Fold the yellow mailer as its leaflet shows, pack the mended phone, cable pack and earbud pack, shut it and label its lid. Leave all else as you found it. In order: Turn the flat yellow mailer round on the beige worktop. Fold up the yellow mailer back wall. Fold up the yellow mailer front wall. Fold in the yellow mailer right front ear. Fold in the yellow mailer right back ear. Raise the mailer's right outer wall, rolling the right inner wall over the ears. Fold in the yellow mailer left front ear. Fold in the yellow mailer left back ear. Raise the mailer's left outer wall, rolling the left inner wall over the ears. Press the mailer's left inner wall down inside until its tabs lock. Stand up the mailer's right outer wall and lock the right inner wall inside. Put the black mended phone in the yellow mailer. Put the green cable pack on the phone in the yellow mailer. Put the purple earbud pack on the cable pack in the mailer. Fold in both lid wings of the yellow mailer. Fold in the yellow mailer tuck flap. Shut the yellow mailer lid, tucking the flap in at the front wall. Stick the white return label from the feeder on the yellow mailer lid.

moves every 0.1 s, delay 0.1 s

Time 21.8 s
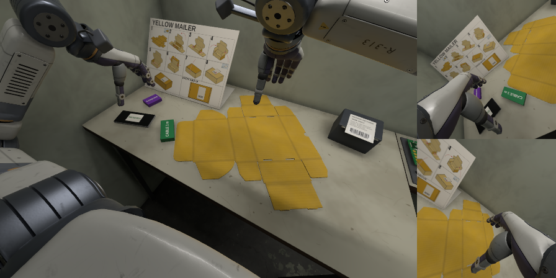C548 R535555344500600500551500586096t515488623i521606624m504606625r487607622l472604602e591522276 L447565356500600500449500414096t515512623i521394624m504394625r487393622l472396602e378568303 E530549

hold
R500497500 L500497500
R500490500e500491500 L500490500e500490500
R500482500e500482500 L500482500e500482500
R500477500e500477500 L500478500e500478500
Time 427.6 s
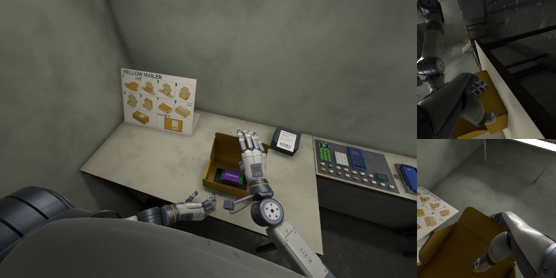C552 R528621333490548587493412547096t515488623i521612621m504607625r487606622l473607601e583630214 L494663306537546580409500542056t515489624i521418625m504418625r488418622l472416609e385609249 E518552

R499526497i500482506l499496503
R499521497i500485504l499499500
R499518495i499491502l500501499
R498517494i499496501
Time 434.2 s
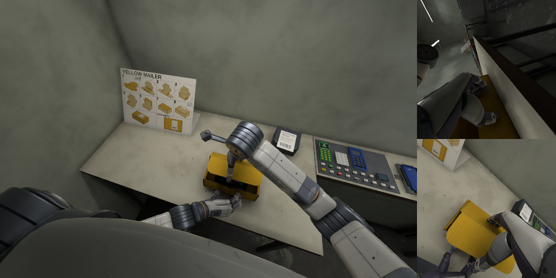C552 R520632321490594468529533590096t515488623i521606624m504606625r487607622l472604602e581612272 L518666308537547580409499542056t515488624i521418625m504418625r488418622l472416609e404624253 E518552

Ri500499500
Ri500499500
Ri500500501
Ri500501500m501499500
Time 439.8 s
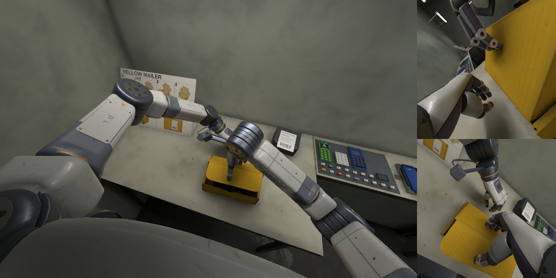C552 R520632321490594468529534590076t515502624i521593625m504593626r487593622l473594608e581612271 L530659353523597488415526546010t515465624i521441626m504441625r488440622l472438610e446570338 E518552

Rt500501500m500498499 L497500493
hold
Rt499500500
hold
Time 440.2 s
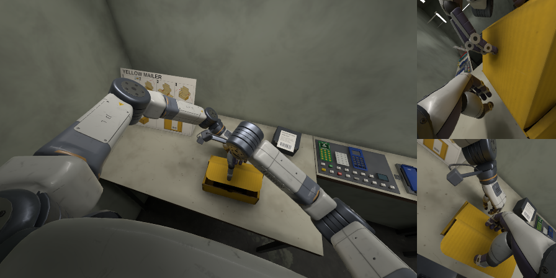C552 R520632321490594468529534590076t515502624i521593625m504592625r487593622l473594608e581612271 L529659352523597488415526546010t515465624i521441626m504441625r488440622l472438610e445570338 E518552

Rt500499500
hold
Rm500499501
Re504496503
hold
L501500500
Rm500500501
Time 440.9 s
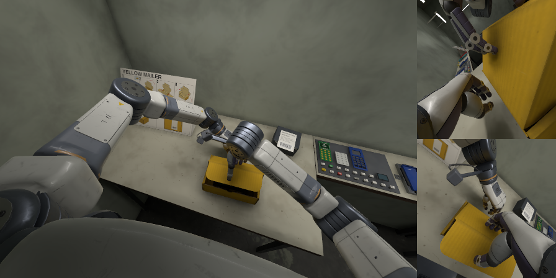C552 R520632321490594468529533590076t515501624i521593625m504591625r487593622l473594608e582611272 L530659352523597488415526546010t515465624i521441626m504441625r488440622l472438610e445569338 E518552

hold
hold
hold
R499503496504500499500m500500499e508496500 L498500496
R498504492508499498500e514493499 L497500493500499500500
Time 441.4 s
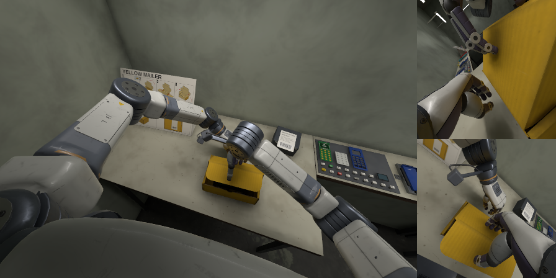C552 R520633320490595470529532590076t515501624i521593625m504592626r487593622l473594608e583610272 L530659351523597488415526546010t515465624i521441626m504441625r488440622l472438610e445569338 E518552

R498505489509498498500e514496496 L496500492500498500500
R498505489509498497500 L497500492500497500500
R498506490510498497500 L497500492
R499506494511499497500t500500501 L498499495
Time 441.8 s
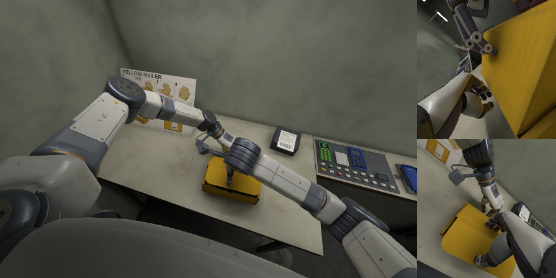C552 R519635317495598483528518594076t515501624i521593625m504593625r487593622l473594608e587610270 L528659348523597489414526543010t515465624i521441626m504441625r488440622l472438610e441568338 E518552

R500508497511499497500 L498500498500499500500
R501508500510500497500
R501509502510500497500
R501509504509500498500 L500500499
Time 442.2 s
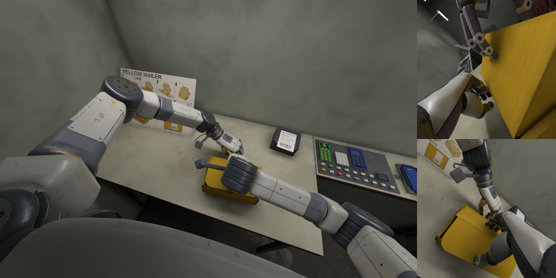C552 R520637317499600496528504596077t515501625i521593625m504592625r487593622l473594608e589611268 L528659347523597489413526542010t515465624i521441626m504441625r488440622l472438610e440568338 E518552

R501509505507500498500t500501500
R502509506505500498500e501505493
R503510508503500499500 Li500500499
R503511509t500503500
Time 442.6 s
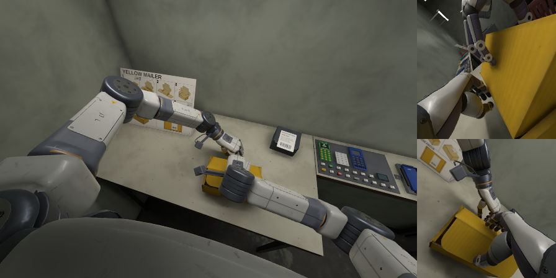C552 R520642320502600505528495596079t515499624i521593625m504592625r487593622l473594608e590613265 L528659347523597489413526542010t515465624i521441625m504441625r488440622l472438610e440568338 E518552

R503510510500500500500t500504500
R503510509499500501500t500505500
R502510505500500500500t500506500
R500511499502500499500 Li500499501
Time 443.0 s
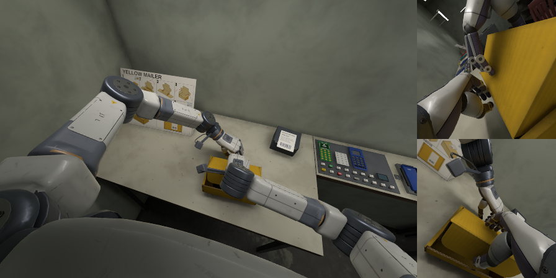C552 R521645323501600504528496596079t516498624i521593625m504592625r487593622l473594608e590613264 L528659347523597489413526542010t515465624i521442624m504441625r488440622l472438610e440568338 E518552

R498511495504500499500t499507500
R498511493505500499500
R498511492504500499500t499506501
R498512492503500499500m500498501
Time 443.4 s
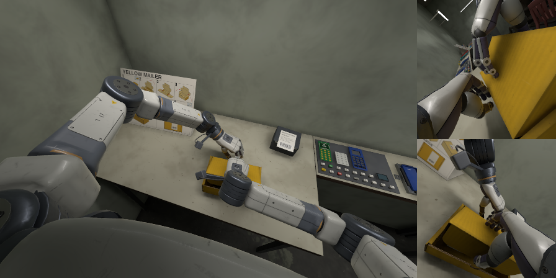C552 R521649321503599511527489595079t515501624i521595625m504595624r487593622l473594608e590615262 L528659347523597489413526542010t515465624i521441625m504441625r488440622l472438610e440568339 E518552

R498510494i500497500
Ri500496501m500495502 Li501499500
Ri500495501m500493502
R500504499t500507501m500492501
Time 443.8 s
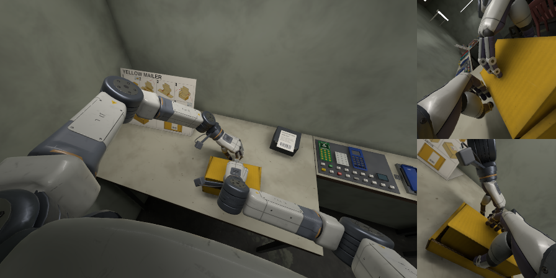C552 R520650320504599514527486595081t514500624i521595625m504597625r487593622l473594608e590616260 L528659347523597489413526542010t515465624i521441625m504441625r488440622l472438610e440568339 E518552

Ri500494501m500492501 Li501498501
Rm500491500
R499504496499500501500t501503501i500499501m500495501r500504500l500504498
R498504491500500500500m500496501
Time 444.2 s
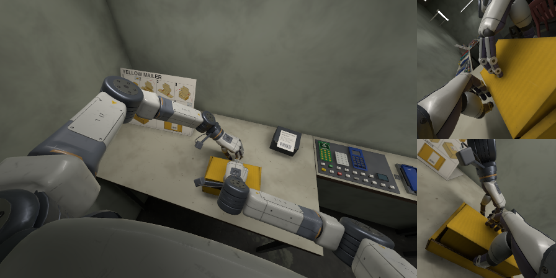C552 R520650320504599514527485595081t515499625i521594626m504596625r487594622l473594607e590616260 L528659347523597489413526542010t515465624i522440626m504441625r488440622l472438610e440568338 E518552

R497505487502500499500t501503501i499500500
R496506486504500499500t501502500l499503499
R496509487506500499500t500501500i500499500m500498500r500497500l499500500e500504493 Li499501499
R496513489509500498500t500505501i500498501r500496500e499504493
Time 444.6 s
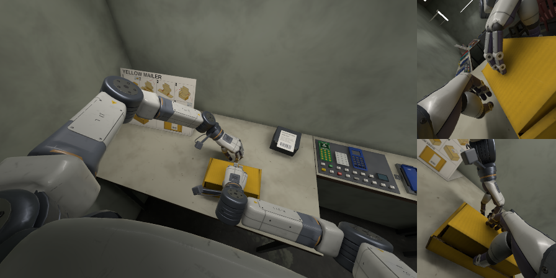C552 R519652316506598521527478594082t515500625i520597625m504598626r487596622l473596607e590617258 L528659347523597489413526542011t515465624i522440626m504441625r488440622l472438610e440568339 E518552

R498517491509500497500t500505501i500497501m500498500
R498517493508500497500
R498514494507500498500t500505500
R498512495505500499500t500505500
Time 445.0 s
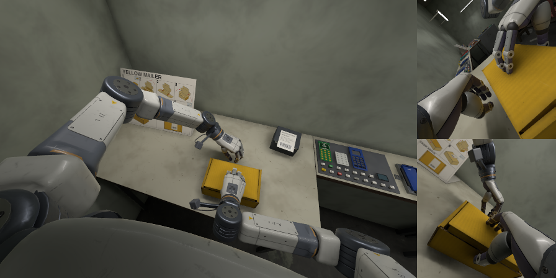C552 R519657313510594534526465590082t515502625i521598625m504601625r487593622l472595607e589619254 L528659347523597489413526542010t515465624i521441625m504441625r488440622l472438610e440568338 E518552

R499512496503500499500
R499511498
R500508499i500494501
Rl500499501
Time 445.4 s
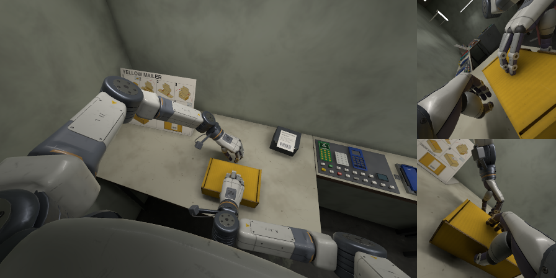C552 R518659313511592538526461588081t515504625i520598625m504601625r487593622l472595607e588620253 L528659347523597489413526542010t515465624i521441625m504441625r488440622l472438610e440568339 E518552

hold
Rt500502500
hold
hold
R500494499r500499500 L498499505
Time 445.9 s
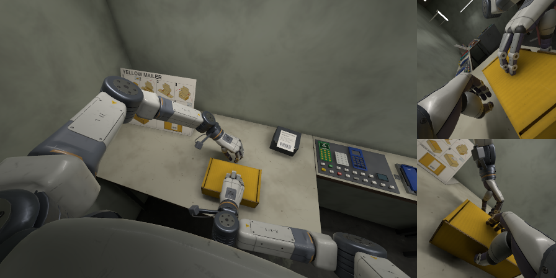C552 R518659313511592538526461588081t515504625i520598626m504601625r487593622l473592608e588620253 L528659347523597489413526542010t515465624i521441625m504441625r488440622l472438610e440568339 E518552

R500483498t501500500i500496500 L495497510
R500474498t500498500m500497500r500504500l499505498e503495507 L493495513
R500472497t500493499i501503499e503494508 L491494512
R505475495501500500500e507494504 L484491511
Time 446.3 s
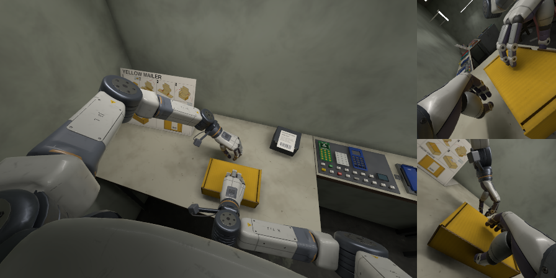C552 R518652312511592536526462589077t515503625i520594626m504596626r487594622l472594607e589619255 L526658351523597489413526542010t515465624i521441625m504441625r488440622l472438610e439567338 E518552

R511479493502500500500e512495499 L476487511
R519483490503500499500i500501500m500501500e519493494 L466482510
R523486488504500498500t500499500e523492489 L459479510
R527488487505500498500e527489486 L453477510
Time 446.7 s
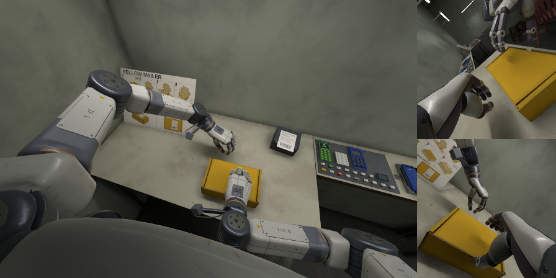C552 R524643309511591539525459588083t515498624i521597625m504596626r487596622l472596606e596616253 L515651355523597489413526542010t515465624i521441625m504441625r488440622l472438610e429561338 E518552

R529489486506500499500e529488484 L451476510
R529489486506500499500e529487482 L452475509
R527489488505500498500e526487482 L455477509
R518493492e516490489 L471485506e479493492
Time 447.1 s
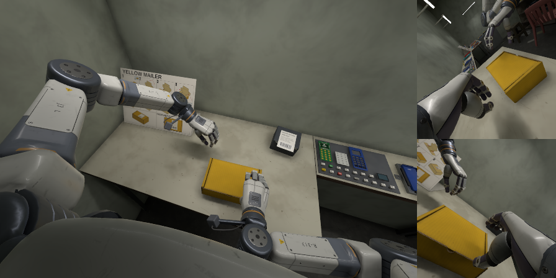C552 R536638303513588547524452584084t515497624i521597625m504597626r487596622l472596606e607611246 L495641359524597489413526542010t515465624i521441625m504441625r488440622l472438610e414553334 E518552

L489495502
hold
R500500501500500500500
R500500501
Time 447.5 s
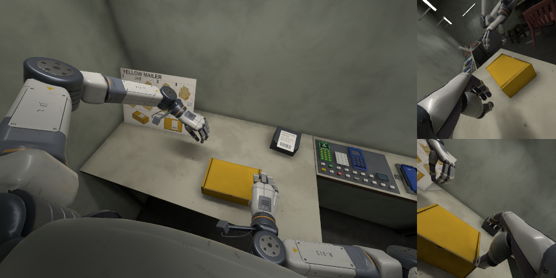C552 R539637302514587548524450583084t515497624i521597625m504597626r487596622l472596606e609610245 L490639360523597489413526542010t515465624i521441625m504441625r488440622l472438610e411554333 E518552

R507500510502502499500t500513500i500488500m500489500r500489500l500489503 L502500494499499499500
R520501529505504498500i500487500l500489503 L504499483499496498500
R530502544508506497500t500512500i500488500m500489500r500489500l500488502e511486506 L507500475499494497500
R533502549508507497500t500511500i500488500m500488500r500488500l500493499e510486509 L508500472499494496500
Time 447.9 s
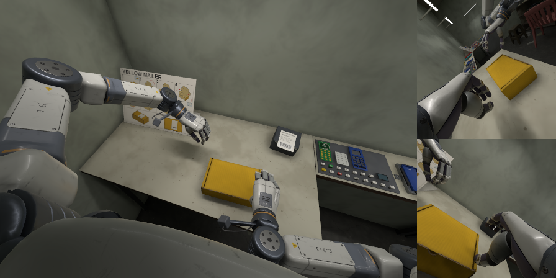C552 R544637310517584551526446580063t515508624i521585625m504587626r487587622l473584611e611607246 L491639356525596489412528539010t515465624i521441625m504441625r488440622l472438610e408553331 E518552

R533502549508507497500t500511500i500488500m500488500r500488500e506488510 L508500472498494496500
R534502549509507497500t500510500i500488500m500488500r500488500l500493499e504491510 L508500472498494496500
R534504546508506497500t500509500i500495500m500494500r500495500l500496500e503492509 L507500474499494497500
R534507541507505497500t500502500i500496500m500495500r500495500l500495500e502494507 L506500477499495497500
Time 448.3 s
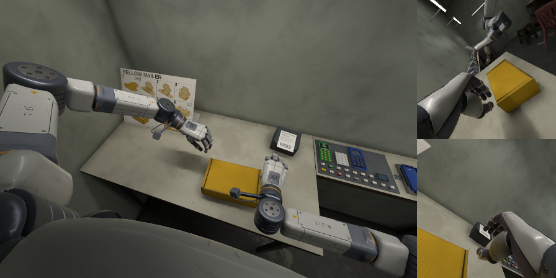C552 R558638330526577559531436570038t515520624i521572625m504573626r487573622l473577609e613602250 L495639345531594489411533531010t515465624i521441625m504441625r488440622l472438610e402554328 E518552

R535512534505504498500t500503500l500496500e503494503 L505500483499496498500
R535518525503503499500m500498499e504496499 L503500489
R537523519t501509498i500494499m500497499e506496496 L502500495500499499500
R537526514501500500500t500503500i500498500m500498500e506497494 L501500498
